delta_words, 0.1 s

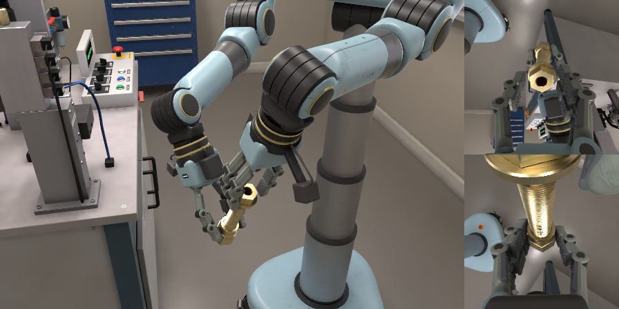R -11 506 554, 37 85 -37, -71 1 -70, 36. L 22 396 520, -24 92 29, -89 -10 -44, 45. Camera 1471, 0 53 85, 100 0 0

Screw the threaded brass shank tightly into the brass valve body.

R up 2 tipaway 0 close 36 L up 1 tipaway 7 ccw 24 tipright 8
